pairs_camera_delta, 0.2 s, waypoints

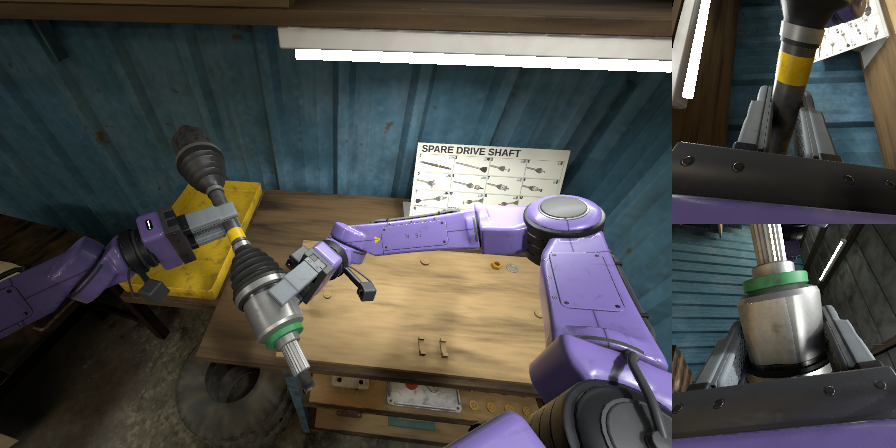R -90 120 426, -55 40 -73, 39 -65 -65, 69. L -177 -11 502, 86 -36 37, -12 56 82, 25. Base. Head -23 45. Camera 714, 0 -70 -71

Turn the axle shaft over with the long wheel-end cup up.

R: position x=+7 y=-16 z=-29 rotation rx=-9.0 ry=+3.2 rz=-3.9 grip=-10 | L: position x=+1 y=-2 z=-3 rotation rx=-8.0 ry=+3.5 rz=-4.9 grip=-10 | base forward=+0 left=+0 turn_left=+0.0 | head pan=+0.1 tilt=+0.0
